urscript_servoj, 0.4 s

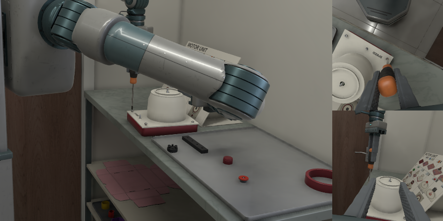R joints 63 67 -90 115 5 30 -122, 520 -137 198, 19 98 -5, 98 -19 0, 50. L joints 119 36 -120 123 104 -68 102, 495 162 202, 0 0 -100, -39 92 0, 29. Torso joints 766. Base. Camera -430 -1273 554, 58 76 -28, 81 -59 5
servoj([1.0938, 1.1641, -1.5764, 2.0115, 0.0928, 0.5278, -2.1264]) # right
rq_move(155) # right
servoj([2.0714, 0.6200, -2.0910, 2.1458, 1.8114, -1.1869, 1.7786]) # left
rq_move(198) # left
set_torso([0.766])
set_base([0.000, 0.000, 0.0000])

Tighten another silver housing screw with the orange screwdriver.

servoj([1.0943, 1.1631, -1.5768, 2.0099, 0.0927, 0.5282, -2.1255]) # right
servoj([2.0629, 0.6153, -2.1087, 2.1437, 1.7979, -1.1685, 1.9400]) # left
rq_move(218) # left
set_base([0.000, 0.000, 0.0002])
